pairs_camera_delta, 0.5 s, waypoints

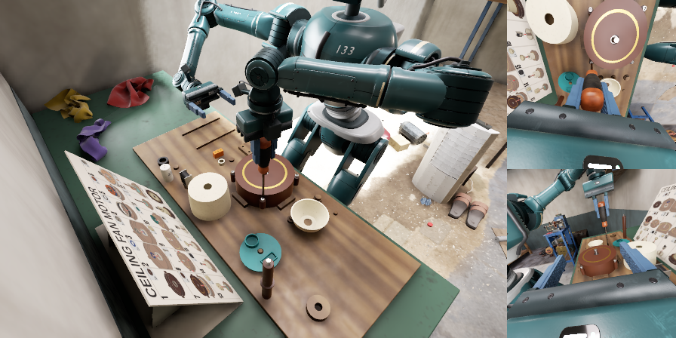R -110 -189 861, 63 54 -56, -77 46 -44, 100. L 24 -32 653, 1 72 70, 90 -31 31, 29. Base. Camera 1485, -1 -71 -71

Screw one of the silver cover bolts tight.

R: position x=+0 y=+0 z=+0 | L: position x=-2 y=+2 z=-3 rotation rx=-0.3 ry=-43.4 rz=-43.8 grip=-29 | base forward=+0 left=+0 turn_left=+0.0
